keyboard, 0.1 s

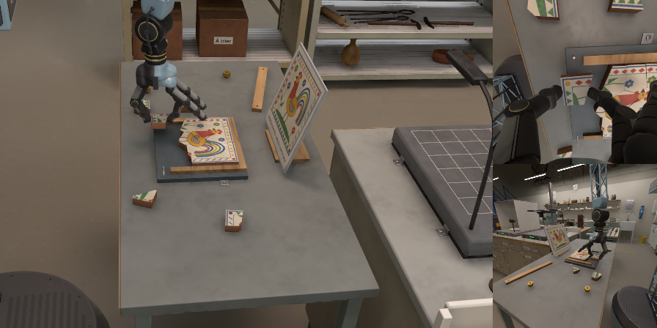R -186 939 1532, 3 100 0, 100 -3 7, 44, tips 0 -34 176, 30 127 155, 0 33 178, -30 126 155. Base. Camera 1013, 4 58 81, 100 -7 0

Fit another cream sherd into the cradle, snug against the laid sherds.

> f4 s1 x15
